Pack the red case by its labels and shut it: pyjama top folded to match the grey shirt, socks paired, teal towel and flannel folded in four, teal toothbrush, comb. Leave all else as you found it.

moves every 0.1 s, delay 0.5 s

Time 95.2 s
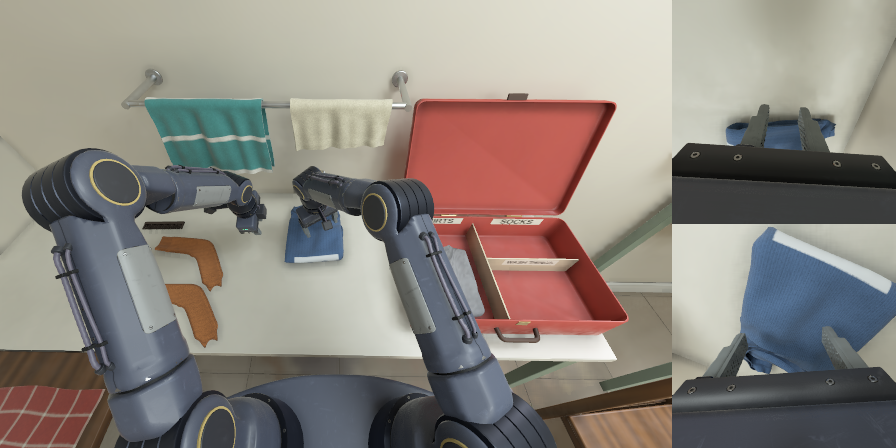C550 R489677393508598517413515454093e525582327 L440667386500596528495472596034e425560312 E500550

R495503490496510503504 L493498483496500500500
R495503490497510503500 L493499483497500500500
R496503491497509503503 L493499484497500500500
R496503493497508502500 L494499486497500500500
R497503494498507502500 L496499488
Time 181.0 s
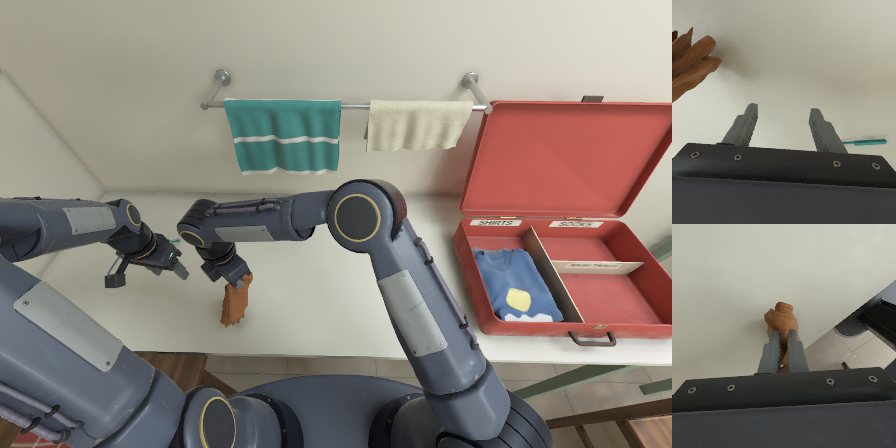C550 R441655332500600500575500434008e513570314 L397656339500600509401499517061e415543280 E500550

hold
hold
hold
hold
hold
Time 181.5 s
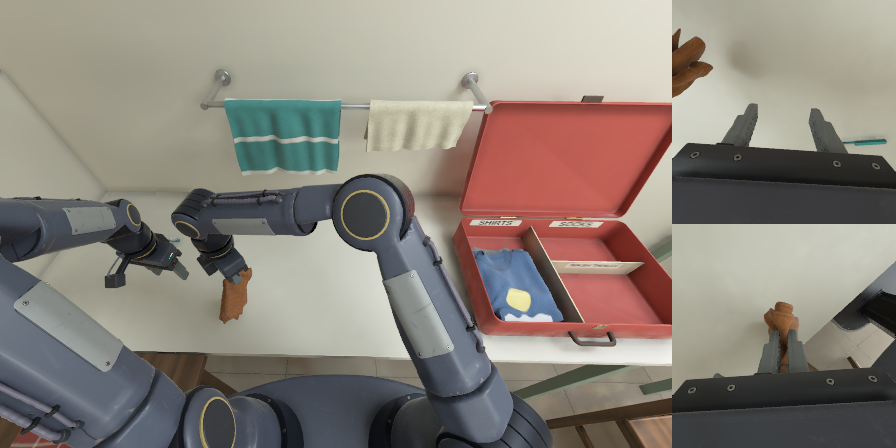C550 R441649332500600500571500430008e514567312 L397656339500600509401498517061e415543280 E500550

hold
hold
hold
hold
hold
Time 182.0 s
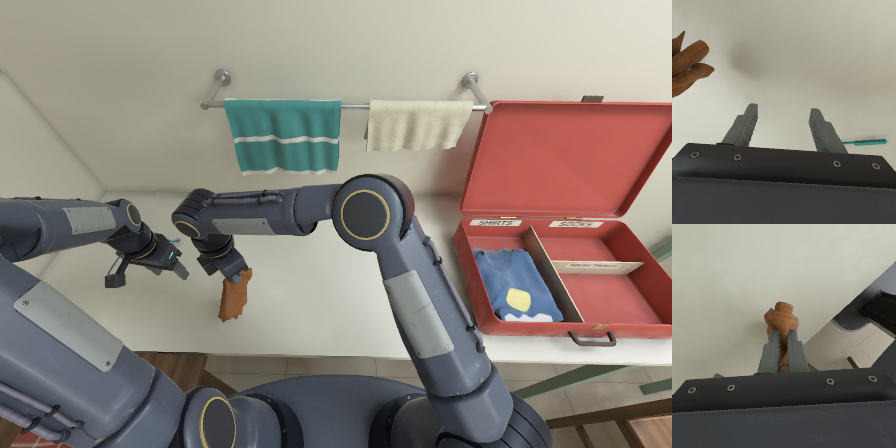C550 R441649332500600500571500430008e514567312 L397656339500600509401498517061e415543280 E500550

R506496499500504500500 L503498499
R510492500500507500500 L505498499500501500500
R513490501500509500500 L506497499
R514490501500509500500 L506497499500502501500
R515489501500510500500 L507497499
R516488500500511500500 L507497499500501500500
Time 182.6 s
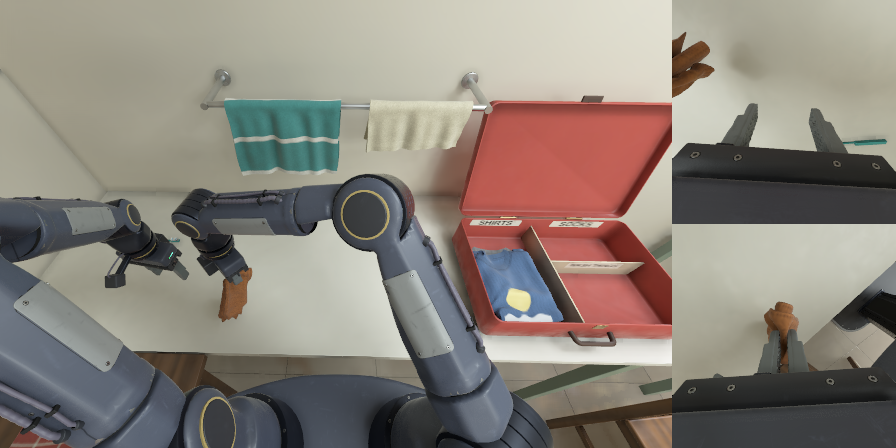C550 R441649332500600500571500430008e514567312 L397656339500600509401498517061e415543280 E500550

R517488500499512500500 L507497499500501500500
R518488501500512500500 L507497499500502500500
R520487502500513500500 L508497499500502500500
R521487501500513500500 L508497499500502500500
R522488502500514499500e517491498 L508497499
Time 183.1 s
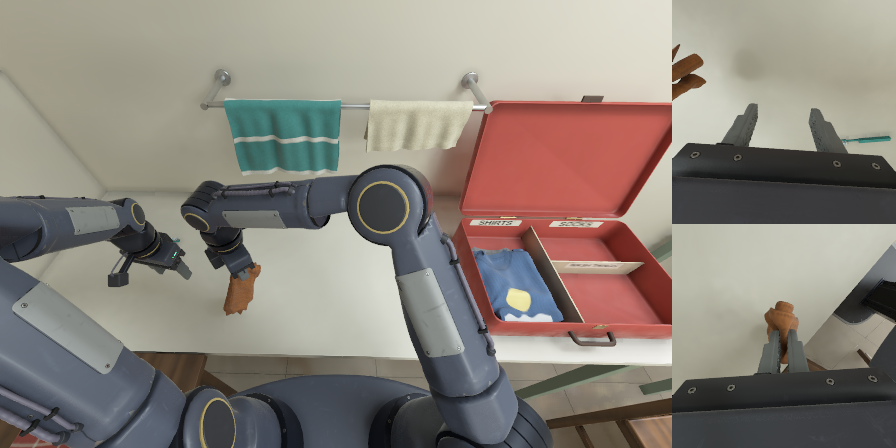C550 R448645333500600500560500420008e519562311 L400655339499600509402498519061e416542279 E500550

R522488502500514499500 L508497499500502500500
R523489502500515500500 L508497499500502500500
R524489502500515500500 L508497498500502501500
R526489502500516500500 L508497498500502501500
R527491503500516500500 L508497499501502500500
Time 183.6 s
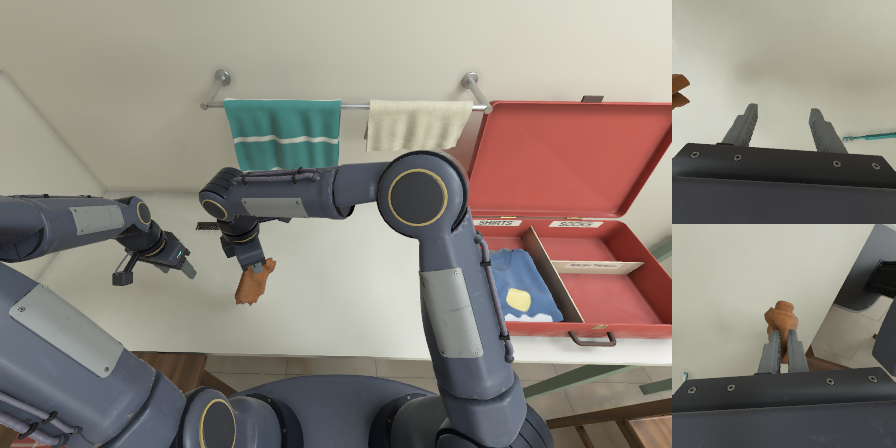C550 R457638334499600500539500408008e528555309 L403654339500600509402498522061e417541279 E500550

R528492503500517500500 L508496500500502500500
R530493504500518500500 L508496499500502500500
R531493504500518500500 L508497499500503500500
R531494504499517500500 L508497499
R531494504499517500500 L507497499500502500500
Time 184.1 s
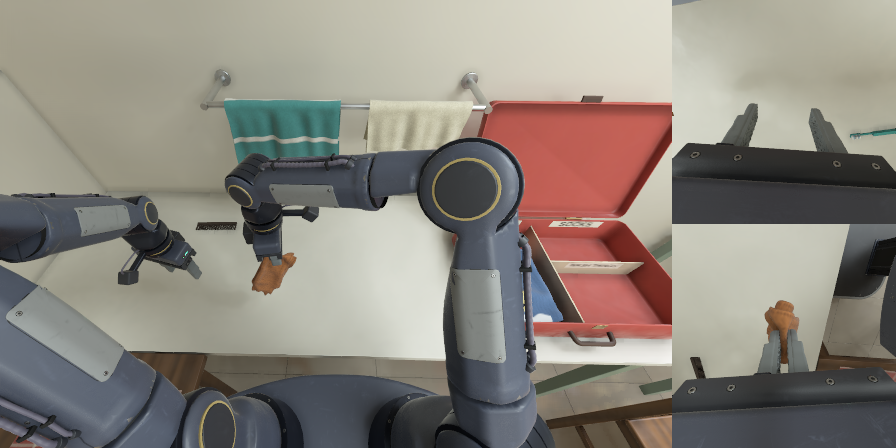C550 R469633336500600500512500401008e538549306 L407653339499600508403497525061e418540278 E500550

R533494504500518499500 L507497499500503501500
R533494505500519499500 L507497499
R533494505500519500500 L507497499500502500500
R535495506500519500500 L506497499500503500500
R535495506500518500500 L506497499500503500500
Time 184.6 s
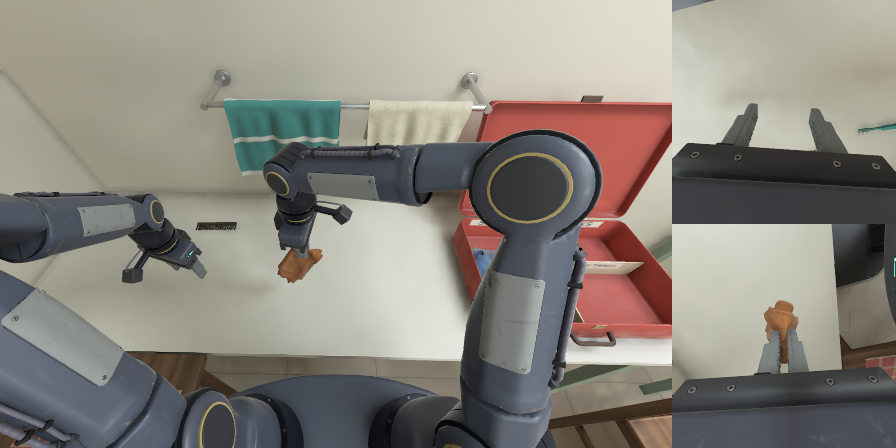C550 R485629338500600500480500402008e548544301 L411652339500600509404497529061e419540277 E500550

R536495506500518500500 L506498499500502500500
R536495506500519500500 L506498499500502500500
R536496506500519500500 L505498499501503500500
R536496506500518499500 L505498499
R536496506500518499500 L504498499500502501500
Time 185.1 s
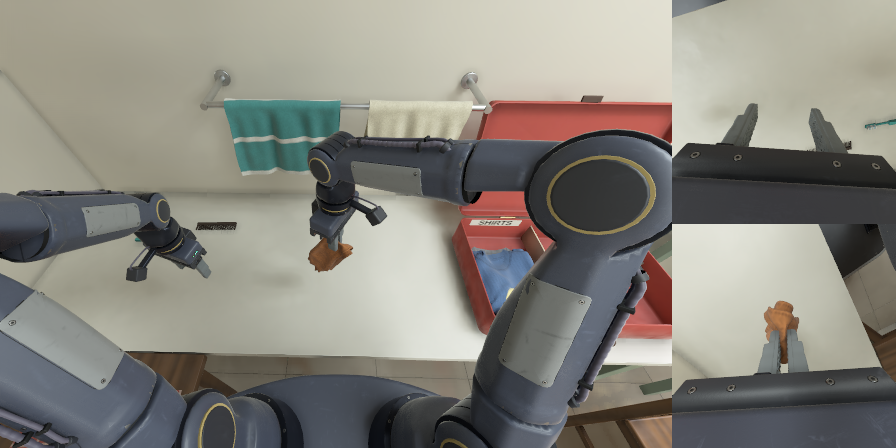C550 R502626341500600499447499415008e558540294 L414650339500600508406497534061e419539276 E500550

R536497507500518500500 L504498499500502501500
R536498507500518500500 L504498499500503500500
R535498506500517500500 L504498499
R534498506500517500500 L503498499500502500500
R535498506500517499500 L503498499500502500500
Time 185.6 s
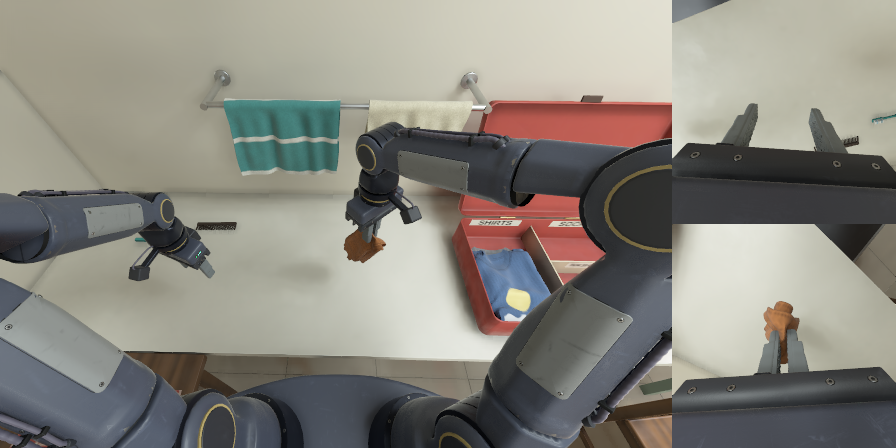C550 R521624345500600499421500438008e566538287 L417650339500600509408497538061e420539275 E500550

R534499506500516499500 L502499499500502500500
R533499506501515500500 L502499499500502500500
R533499506501515500500 L502499499500502501500
R532499506500515500500 L502499499500502501500
R532500506500514500500 L501499499500502500500
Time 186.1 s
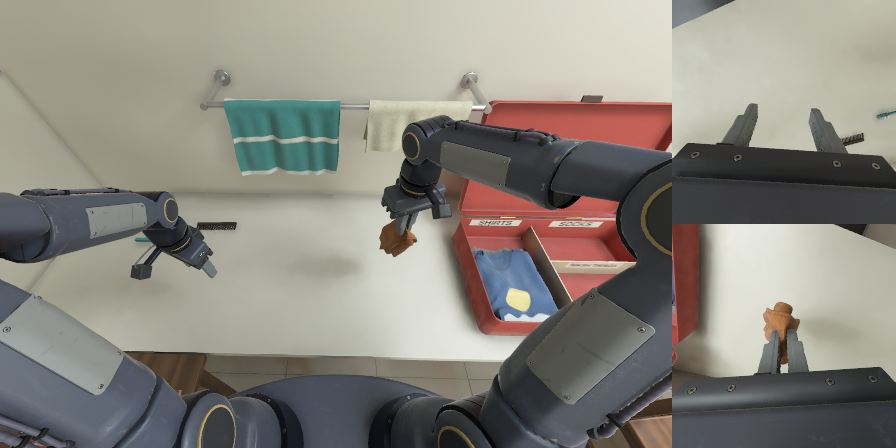C550 R540623350499600499406499467008e571537283 L418649339500600509409496542061e420538275 E500550

R532500506500514499500 L501499499500502500500
R530499506500513499500 L501499499500502500500
R529499506500512500500
R528500505500511500500 L500499499500501500500
R526500505501511500500 L501499499500501500500
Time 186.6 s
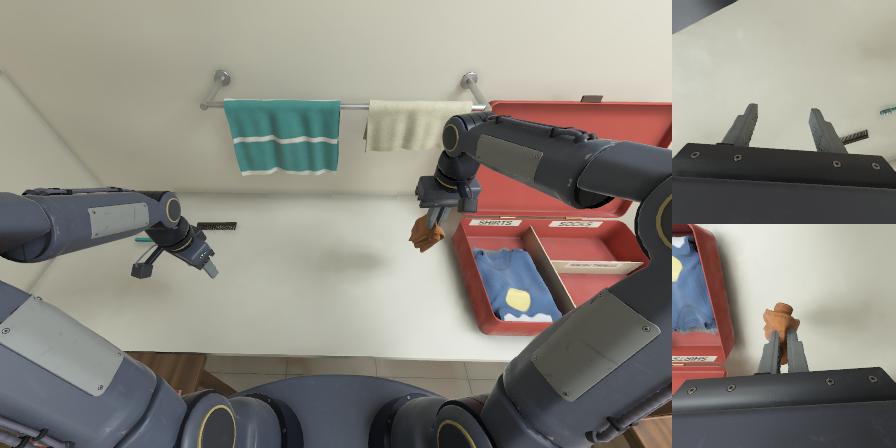C550 R558623354500600500400500496008e575538282 L419649339499600509411495545061e420538275 E500550

R525500505501511500500 L500499499501502500500
R524499505500510500500
R522499504500508500500
R519499503500507499500
R511499501500505499500
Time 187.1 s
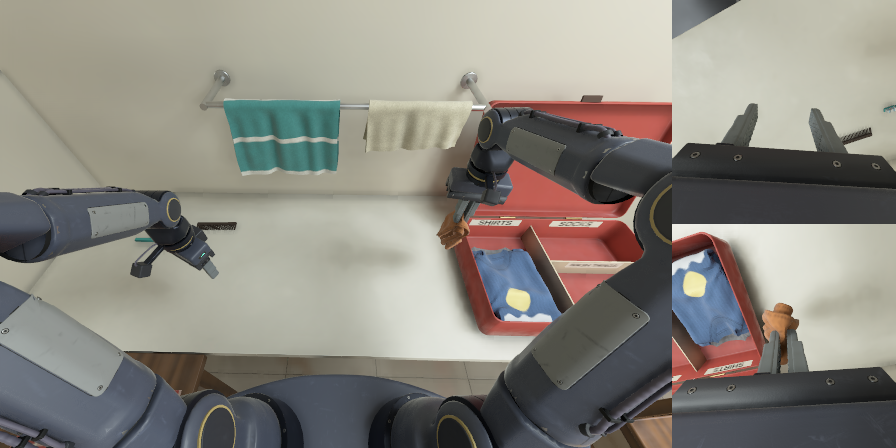C550 R574623357500600499402500519008e577539283 L420649339500600508412496548061e420538275 E500550

hold
hold
hold
hold
hold
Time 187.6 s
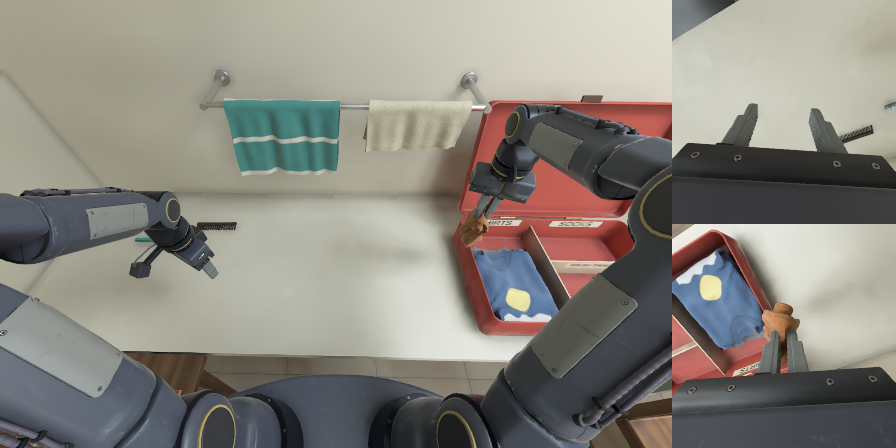C550 R586623360500600500407500536008e578541286 L420649339500600509413495550061e420538274 E500550

hold
B500496500
B500488500
R502500499500500501500 L502499499 B500479500
B500470500
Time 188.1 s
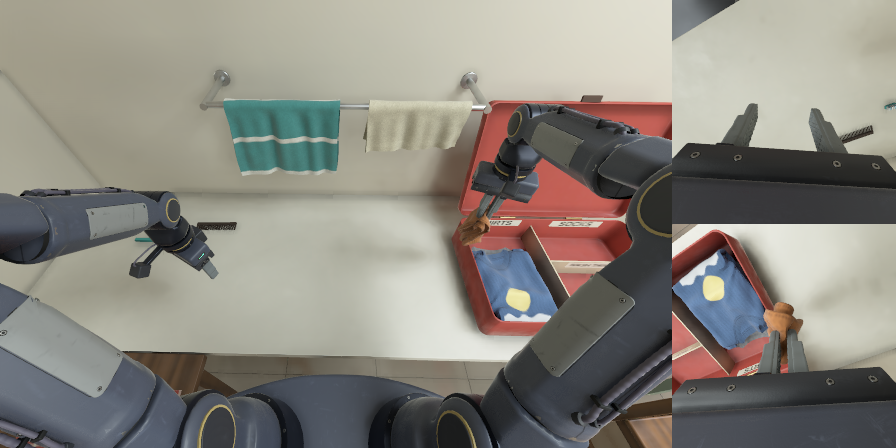C550 R587623360500600499407501537008e578541286 L420649339500600509413495550061e420538274 E500550

B500462499
B500455499
B500448499
B500443500
B500438500
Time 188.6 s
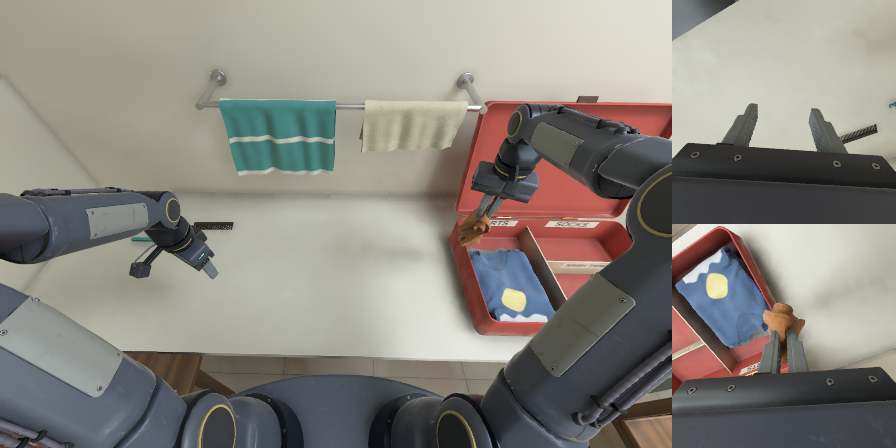C550 R587623360500600499407501537008e579541286 L420649339500600509413496550061e421538274 E500550

B499433499
B499431499
B500429499
B500429499
L499500500 B500429499
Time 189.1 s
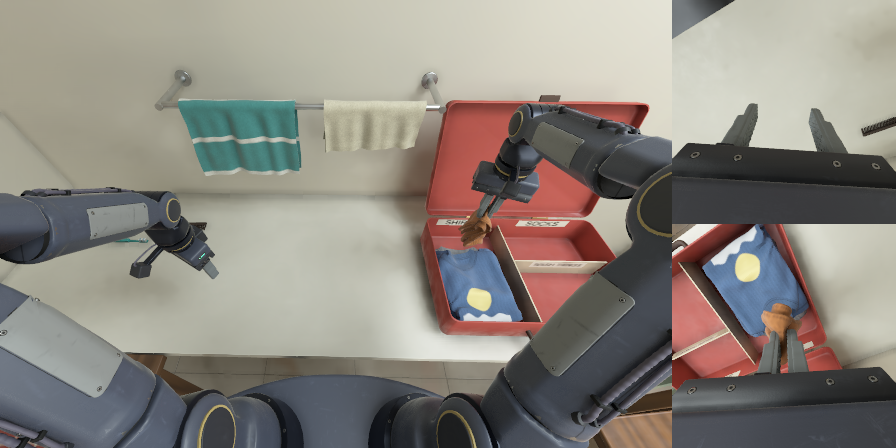C550 R587623360500600499407500537008e579541286 L420649339500600509413495550061e420538274 E500550

B500432499
B500434499
B499437499
B499444499
B500450500
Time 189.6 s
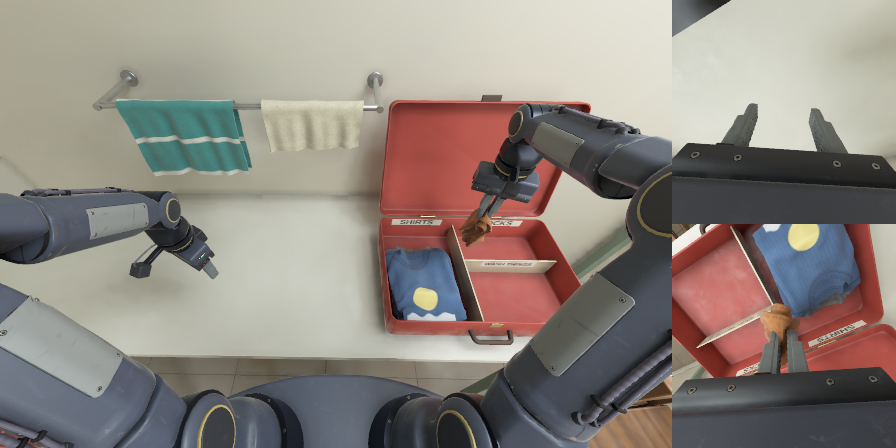C550 R587623360500600499407500537008e579541286 L420649339500600509413495550061e420538274 E500550

B500455500
B500462500
B500472499
B500479500
B500488500
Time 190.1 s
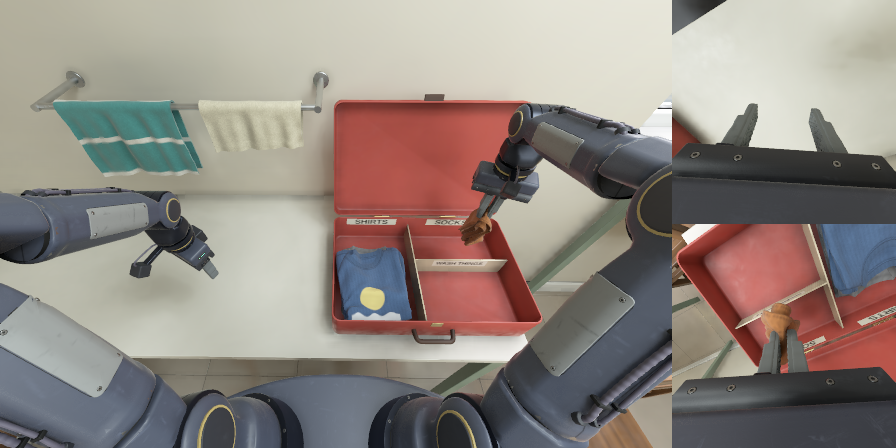C550 R587624360499600499407500537008e578541286 L419648339500600509413495550061e419538274 E500550

hold
hold
hold
hold
hold
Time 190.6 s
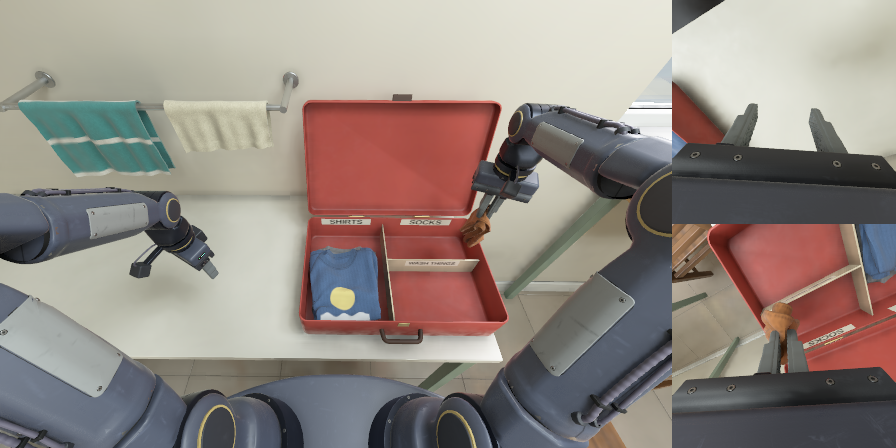C550 R587623360500600499407500537008e578541286 L419648339500600509413495550061e419538274 E500550

hold
hold
hold
hold
hold
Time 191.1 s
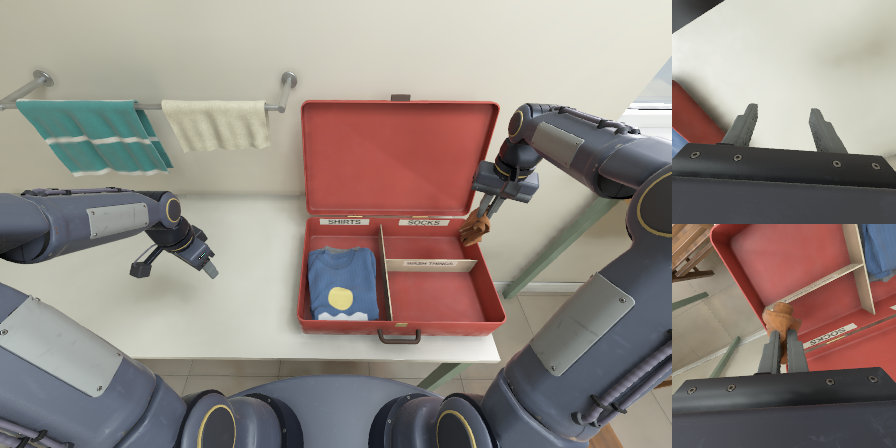C550 R587623360500600499407500537008e579541286 L420649339500600509413495550061e420538274 E500550

hold
hold
hold
hold
hold
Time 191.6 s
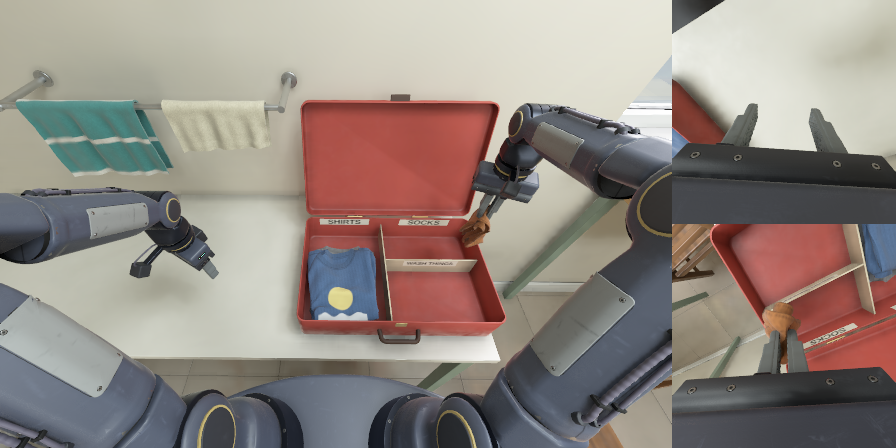C550 R587623360500600499407500537008e579541286 L420649339500600509413495550061e420538274 E500550

hold
hold
hold
hold
hold
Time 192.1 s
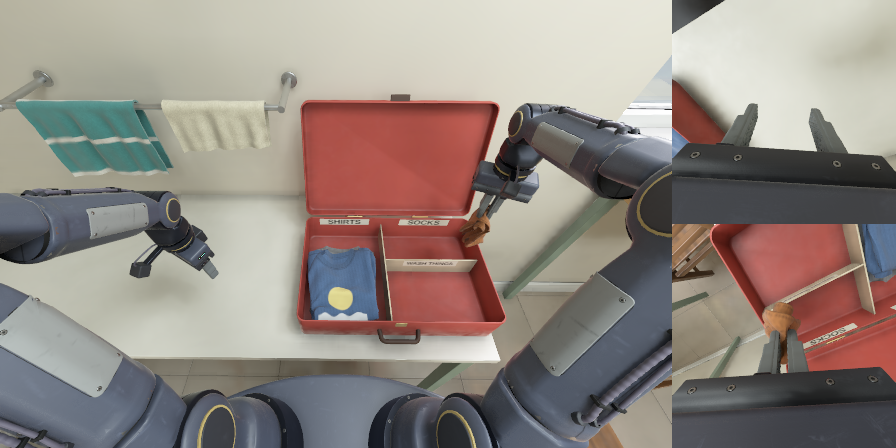C550 R587623360500600499407500537008e579541286 L420649339500600509413495550061e420538274 E500550

hold
R499505502
R498512506
R498517509
R499518509
R499520508501499500500
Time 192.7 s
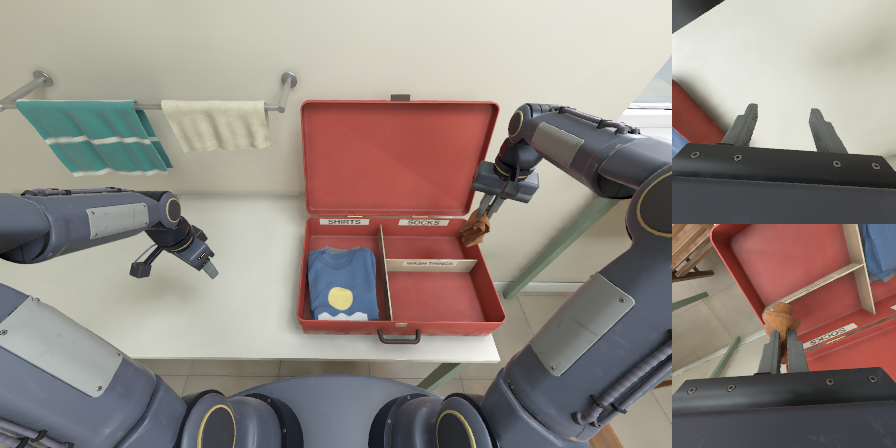C550 R587623360500600499407500537008e579541286 L420649339500600509413495550061e420538274 E500550

R498522508
R497525507
R498527505
R499530503
R499532501
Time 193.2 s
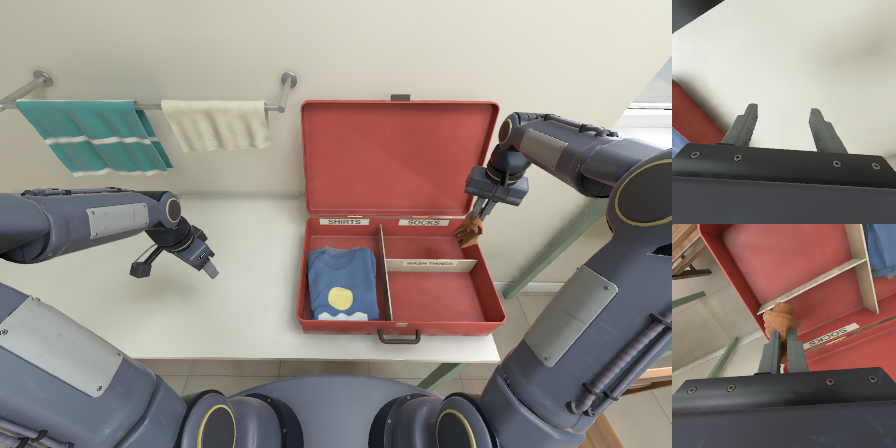C550 R586630364500600499407500537008e578543291 L420649339500600509413495550061e420538274 E500550

R498534500
R498534500
R497531501
R493527503
R482521506
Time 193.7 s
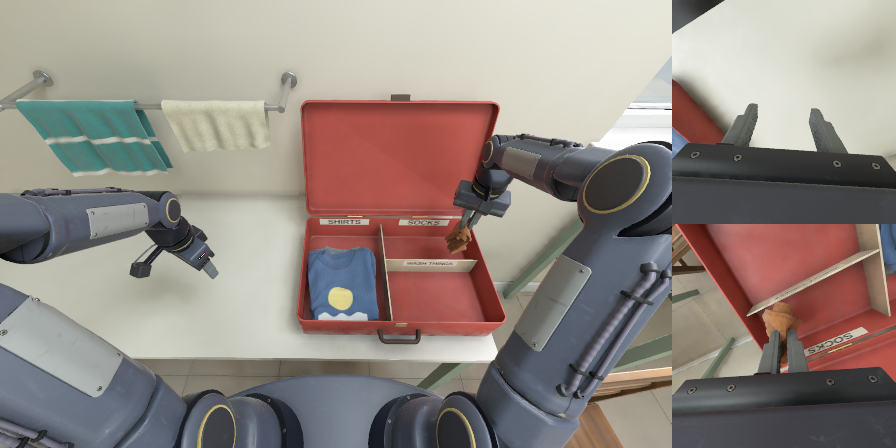C550 R585645368500600500407500536008e578548299 L420649339500600509413495550061e420538274 E500550

R473519509
R471518510
R474518509
R477519508
R479519507
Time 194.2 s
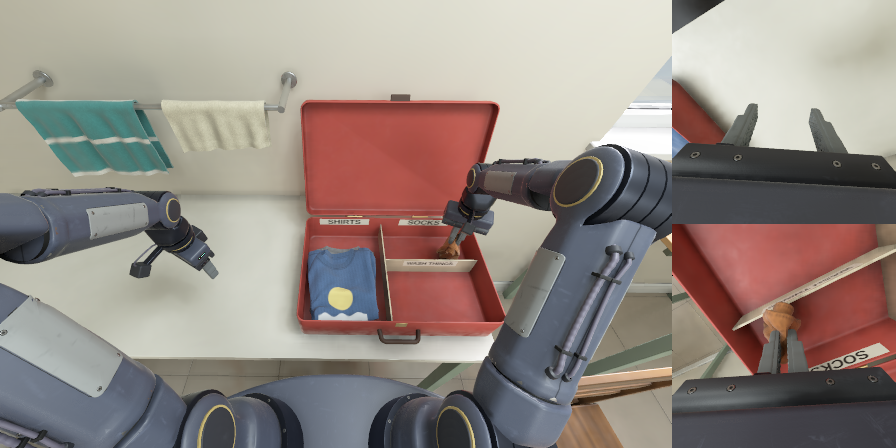C550 R584662369500600500407500537008e578555307 L420649339500600509413495550061e420538274 E500550

R480518507
R482516506
R483514506
R485513505
R486511504
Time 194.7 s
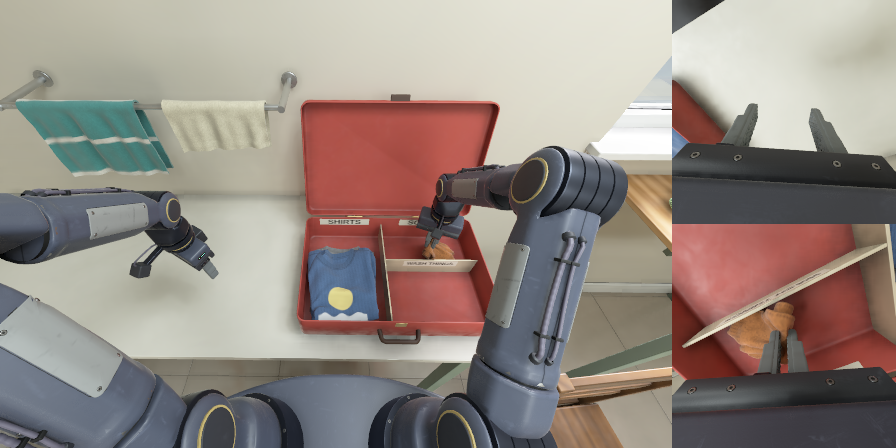C550 R570673374500600500407500536008e571561316 L420649339500600509413495550061e420538274 E500550

R488509504
R493505502
hold
hold
hold
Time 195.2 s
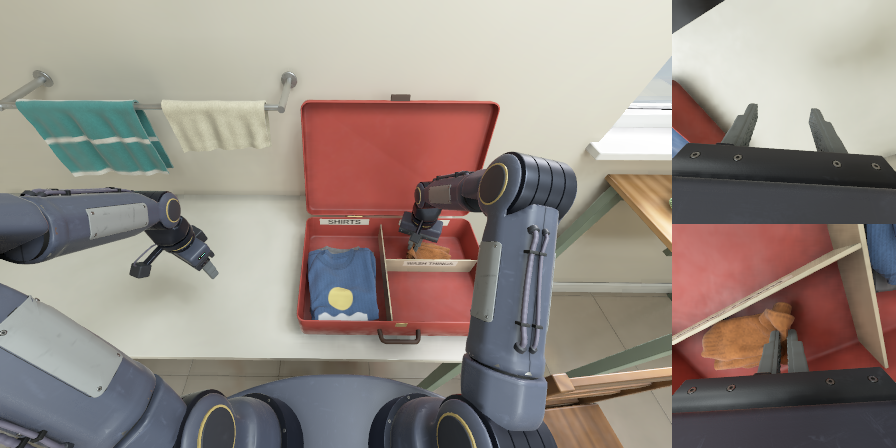C550 R560682378500600500407500536008e566567322 L420649339500600509413495550061e420538274 E500550

hold
hold
R500502499500500500527
R500503499
R500503499
R500500499
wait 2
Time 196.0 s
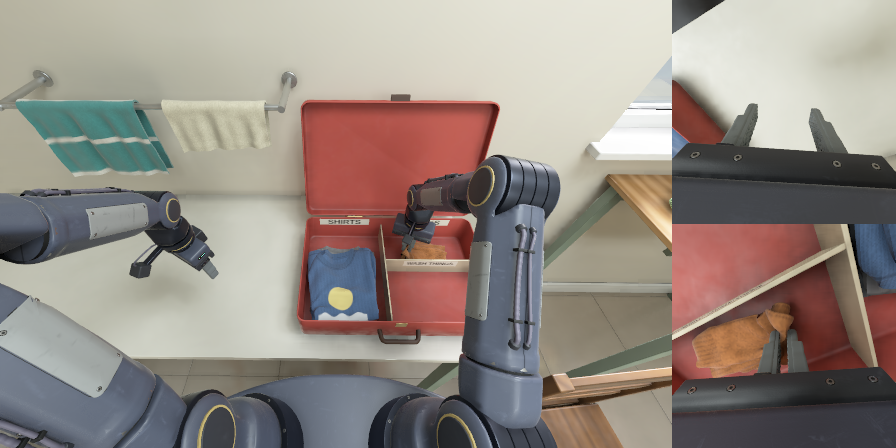C550 R557685379500600500407500536008e564569324 L420649339500600509413495550061e420538274 E500550

hold
hold
hold
R497499500
R494498502 L500499499
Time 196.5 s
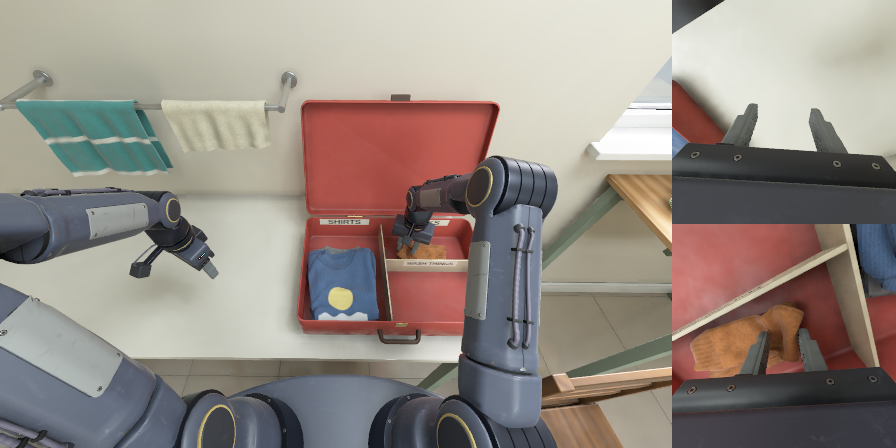C550 R557686379500600500407500536035e563570325 L420649339500600509413495550061e420538274 E500550

R492495502
R492492502501499500500 L500498499500499500500
R493490501
R494487500 L500498499500500500500
R496479499501498500500 L500496499500502500500
R497472497502497500500 L501495500501504501500
R497465496502497500500 L502493500501505501500
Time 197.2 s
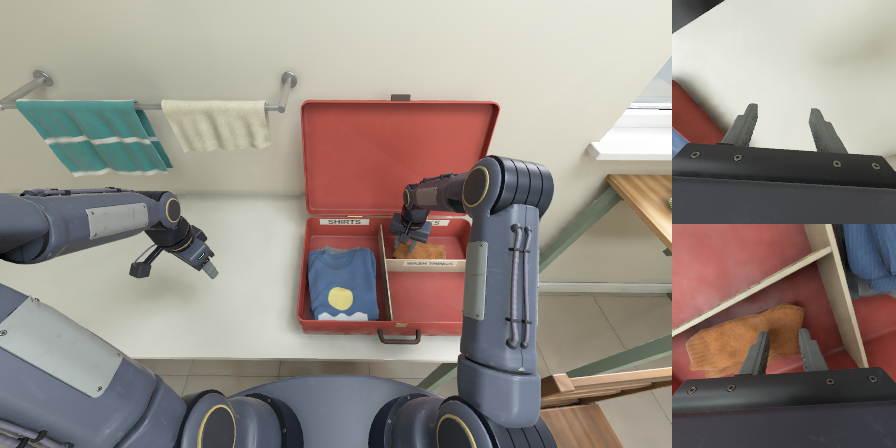C550 R554684380500600500407500536035e562570325 L420649339500600509413495549061e420538274 E500550

R498462495501496500503 L503492501501505500500
R497464494502492500500 L503492501502506501500
R495469492502488499505 L503492501502508501497
R493471491502485498500 L505491502502510501500
R491474490502483498500 L505490503502511502500
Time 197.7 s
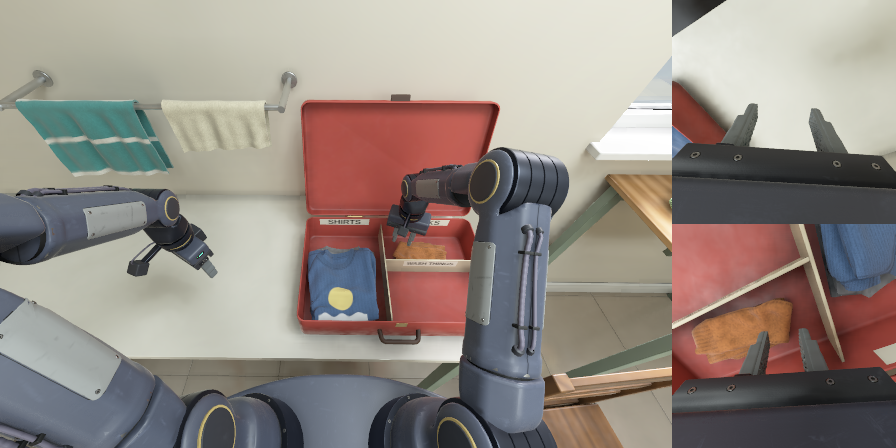C550 R551674379500600503406499533035e561564321 L420647339500600509415495552061e420538273 E500550

R489475488502482499503 L507490504502511502500
R487476487502483499505 L509490505502510502500
R485477485502483498500 L510490505502510502497
R484479484502483498500 L510490505502510502495
R483481483501484498500 L510491505502510501500
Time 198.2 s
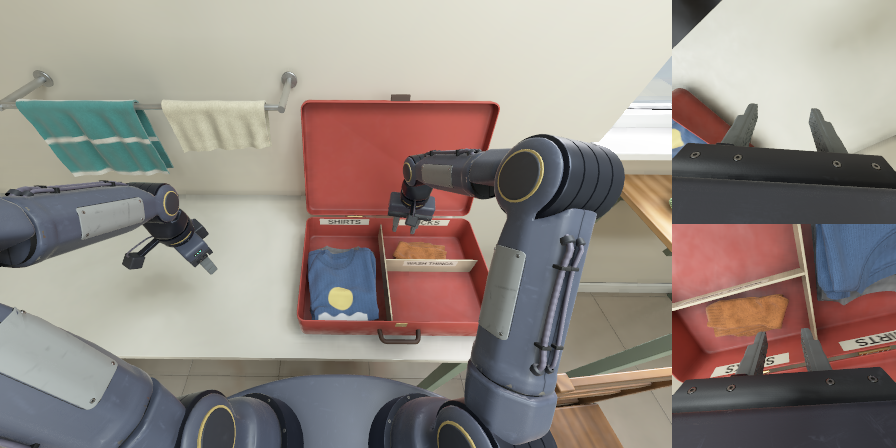C550 R549656376501600506401500513040e563553311 L422643340500599512424492564061e420537270 E500550

R483483483501485499503 L512490506502510501500
R483487484502487499500 L511491505502509501500
R483488483502487499500 L511491505502508501500
R484490484501488499500 L511491505502507501500
R484492485501489499503 L510492505502507501497
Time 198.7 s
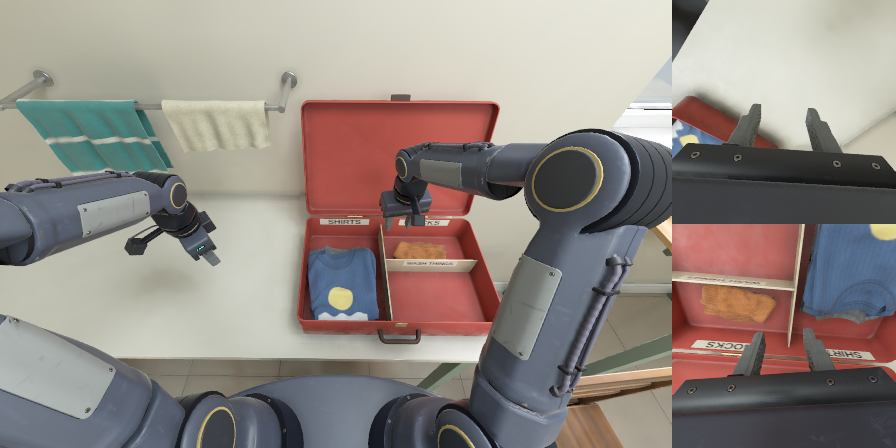C550 R541644369501599511402503481045e564545301 L426637343499599516438486577053e421536269 E500550

R485494486501490499500 L509493504501506501500
R488495488501492499500 L508494504501505501500
R493497493 L506496502
R498499497500498500500
hold
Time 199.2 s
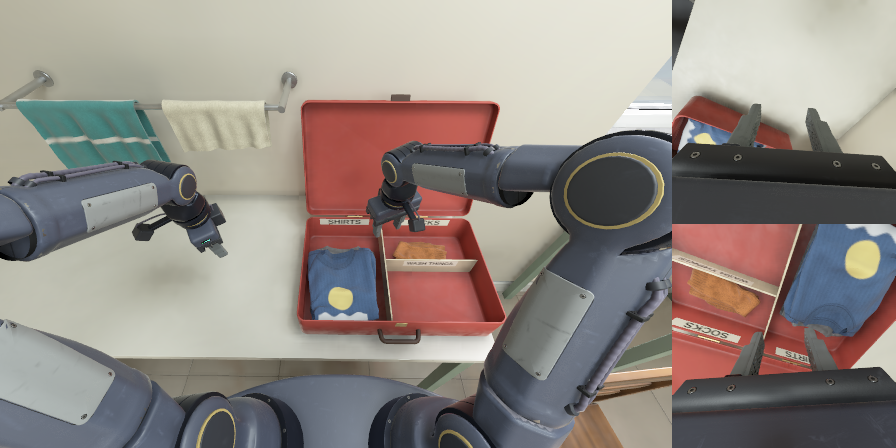C550 R532638360500599513410506458051e564540293 L432633347500598520451483585053e422536268 E500550

hold
hold
L500499499 B500502500
B501507500
B501515500
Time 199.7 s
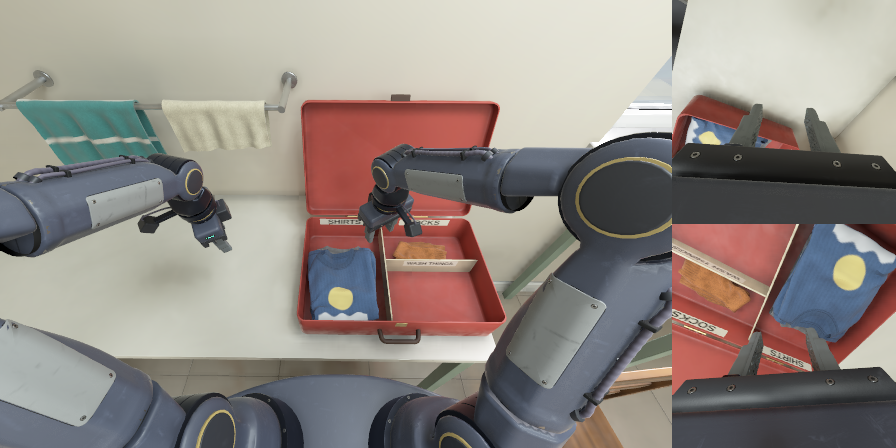C550 R527636357500599514415507449051e564539291 L435631348500598521456481588050e422536269 E500550

B502524500
B502533500
B503540500
B503546500
B504553500
B504558500
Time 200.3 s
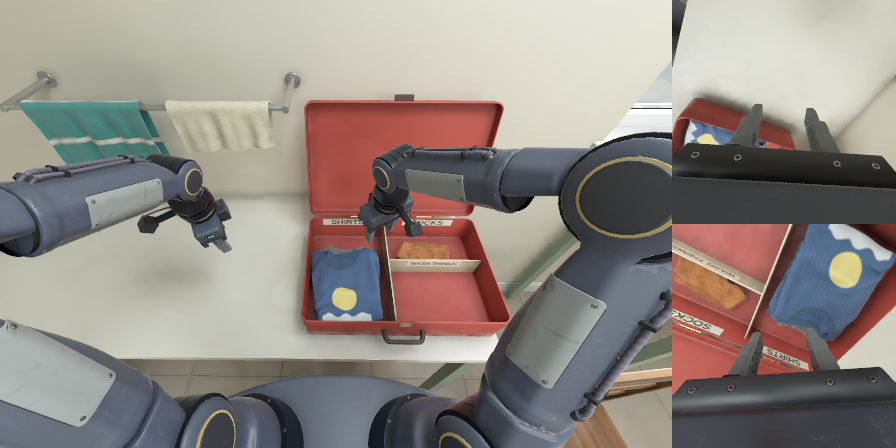C550 R527636357500599514414507449051e564539291 L434631348499598521456481588050e422536268 E500550

B504562501
B504567501
B505568500
B505569500
B505572500
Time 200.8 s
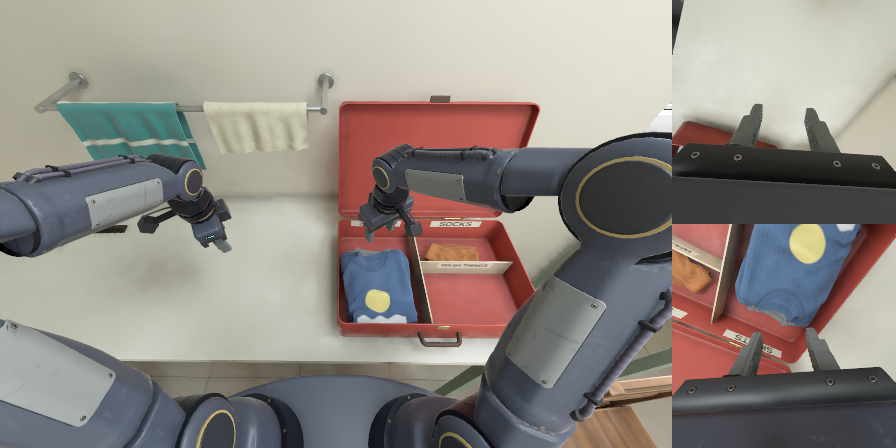C550 R527636357500599514414507449051e567539291 L435631348500598521456481588050e425536268 E500550

B505571501
B505570501
B505568500
B504563500
B504557500
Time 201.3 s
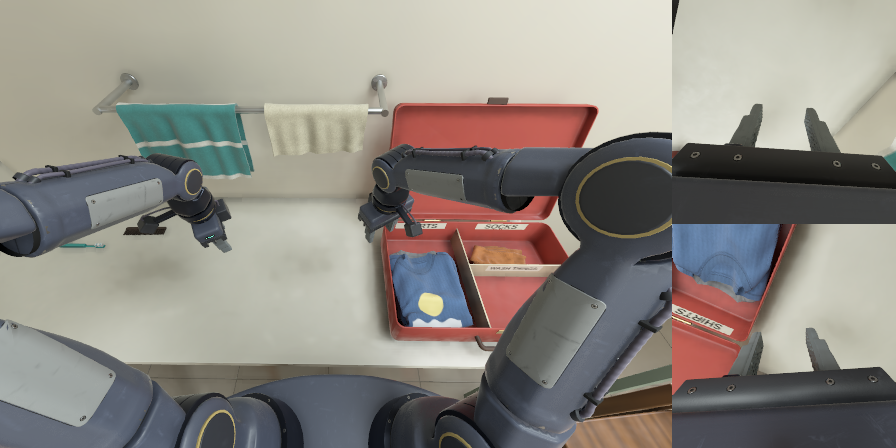C550 R527636357500599514414507449051e567539290 L435631348500598521456481588050e426536268 E500550

B504552500
B503548500
B503541501
B502534501
B502526500
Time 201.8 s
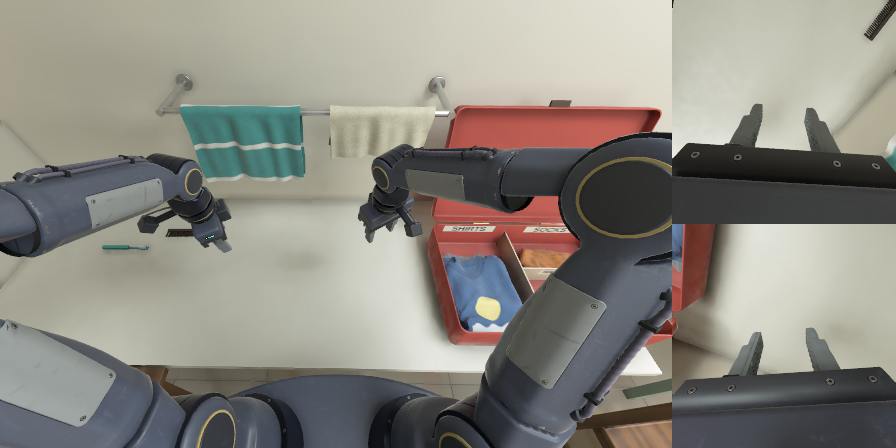C550 R528636357500599514414508449051e568539290 L435631348500598521456481588050e426536268 E500550

B501517500
B501508500
hold
hold
R500499499
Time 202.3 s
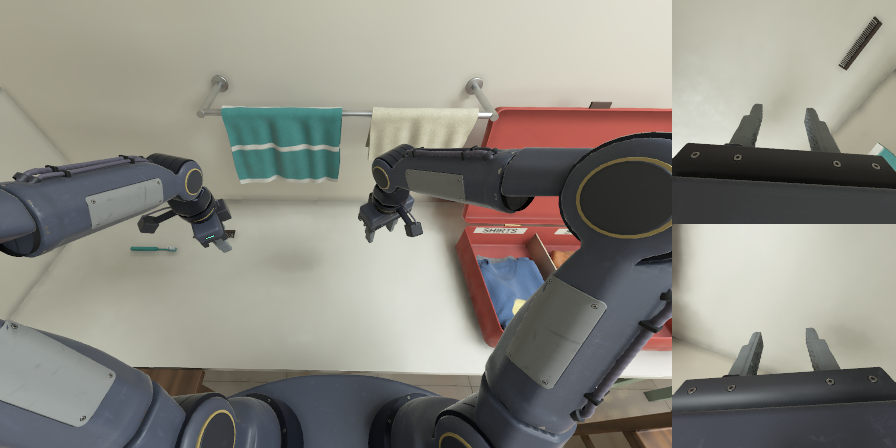C550 R528636357500599514414507449051e566539290 L435631348500598521456481588050e424536268 E500550

hold
hold
hold
hold
R500496499 L500496499
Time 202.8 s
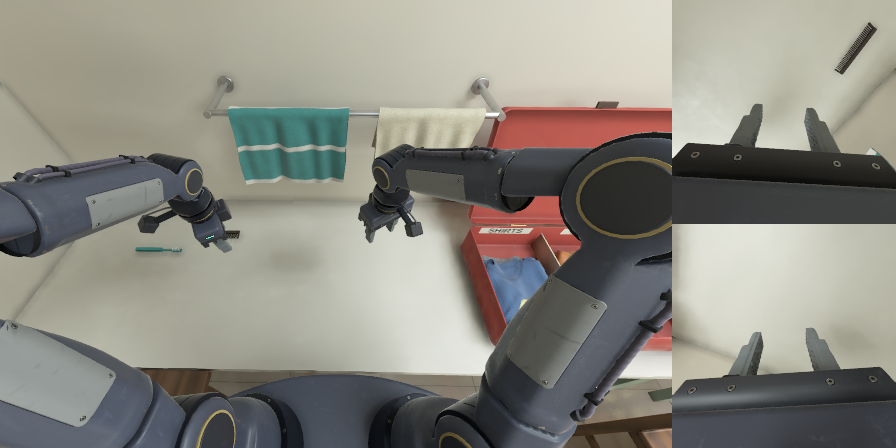C550 R527636357500599514414507449051e564539291 L435631348500598521456481588050e422536268 E500550

R500489499e500491500 L500489499e500491500
R500482499e500482501 L501481499e500482501
R501477499e500478501 L501477499e500477502
R501479499e500479501 L500479499e500478502
R501484499e499482502 L500484499e500482502
R500491499e499490502 Le500490502
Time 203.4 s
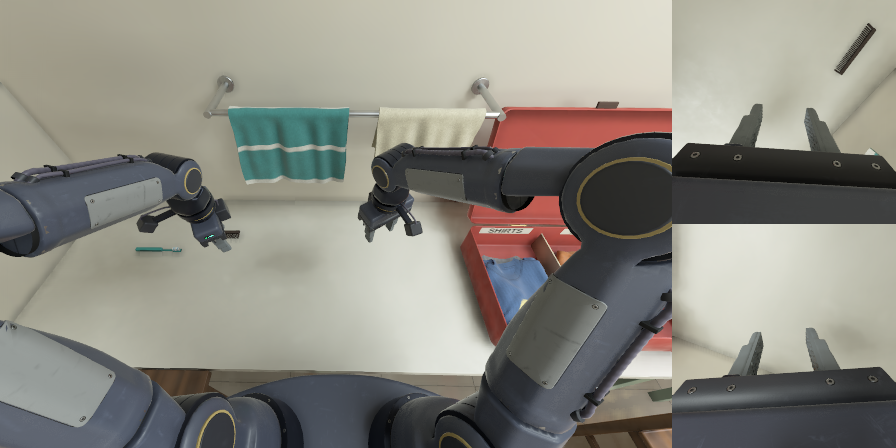C550 R527635357500599514414507449051e564539290 L435630348500598521456481588050e422536268 E500550

R500498499
L500499499
hold
hold
R498492499501497499500 L501493500501502501500
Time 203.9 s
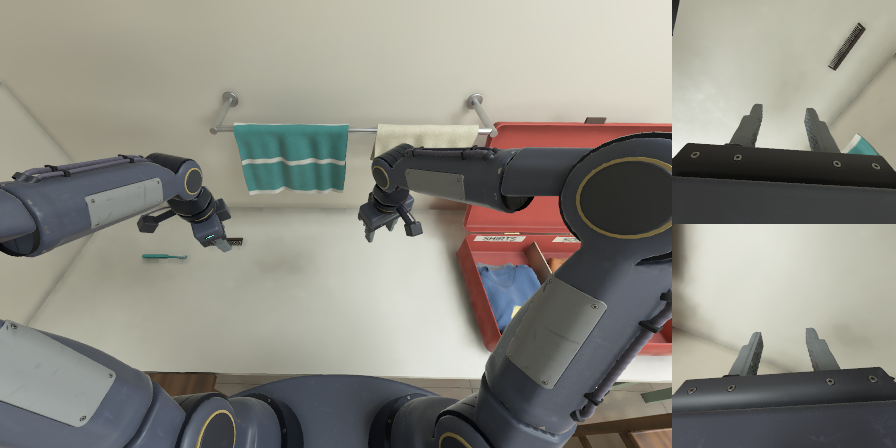C550 R527636357500599514414507449051e564540291 L435631349500598521456481588050e422537268 E500550

R495486499502493498500 L502488501502503501500
R493482499503491498500 L502484501502504501500
R493480500503490497497 L502483502502505501500
R493478502503488497500 L503480504503505502500
R492477503504487497500 L503479505503505502497
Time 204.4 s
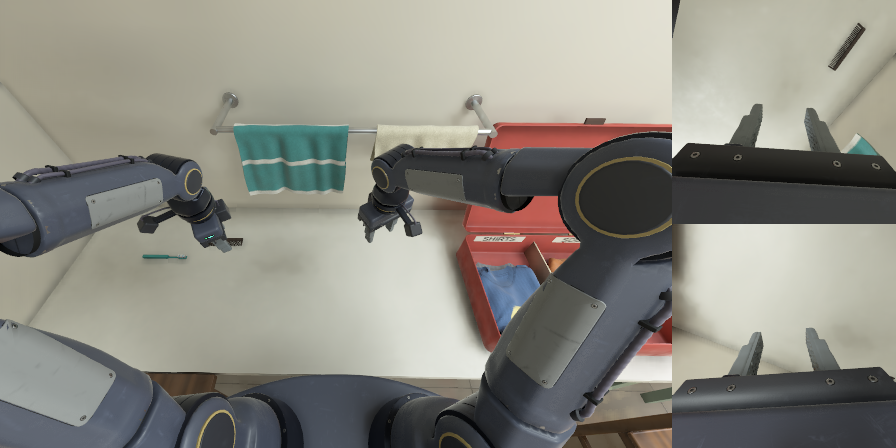C550 R527636357500599514415507448051e564539291 L435631348500598521456481588050e422536268 E500550

R491476503504487497500 L503478507503506502500
R490474504504486496496 L503478508503507502500
R490474506504485496500 L503476509504507502500
R489473507505484496500 L503475510504507502500
R489472508505484495500 L504474512504508502500
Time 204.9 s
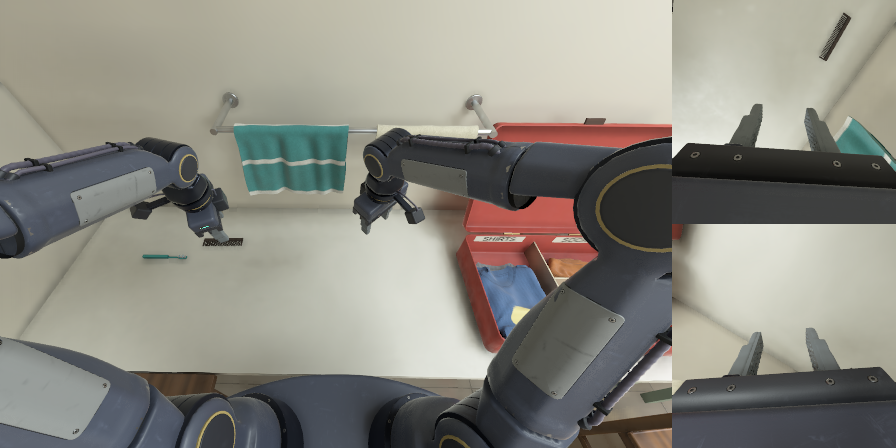C550 R523626358501598520426514434051e564537287 L436622350499597525464476590050e422535265 E500550

R489472509505483495500 L504475513504508502500
R489472510505483496500 L504475515504508503500
R489471511505483496500 L504474516504508503497
R488471512504485495500 L504474516504506502500
R488471513504488495500 L504473517503504502500
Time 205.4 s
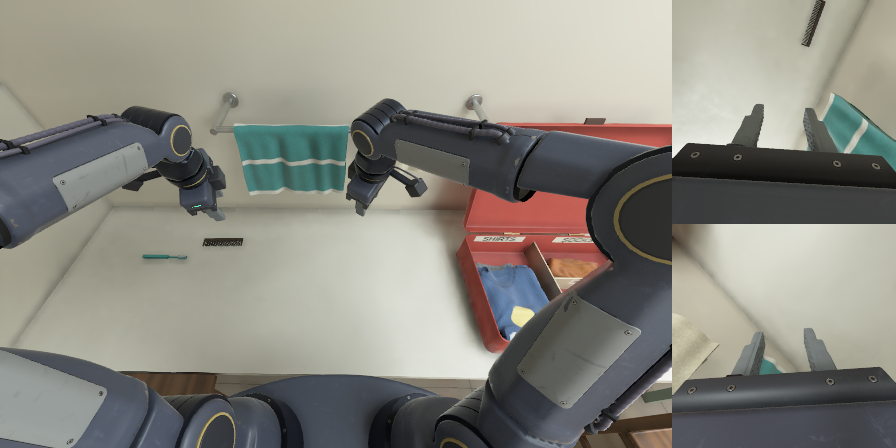C550 R518612361502596528449525418046e564536285 L437609356499595531477469592047e422535263 E500550

R488470515504490496500 L505472520503504502500
R489470518503490496500 L506472522503504501500
R490474520503491496500 L505476523502503501500
R490479521503491497500 L504480524502503501500
R493486522503492497500 L503487525502502501500
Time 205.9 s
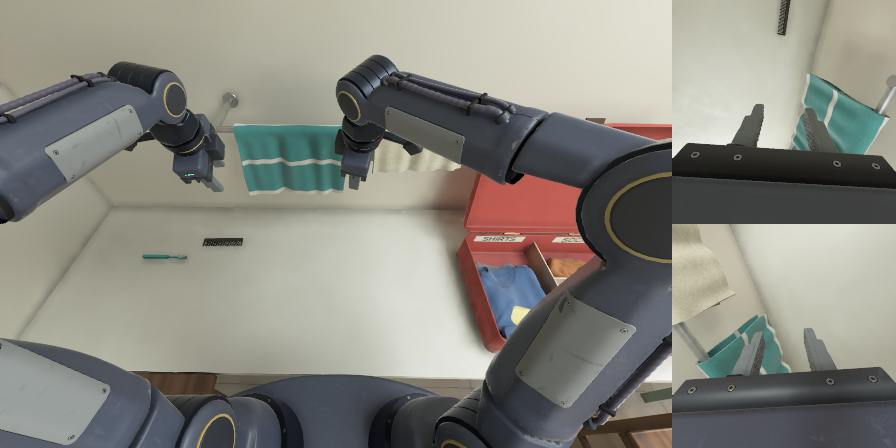C550 R511597368500593536478535409046e562537286 L439596365500593538491462592043e423535265 E500550

R496493523502494498500 L503493525502502501500
R498498523 L502498524501501501500
R498500523 L502500524
R499502523 L501502524
R500503522 L501503523
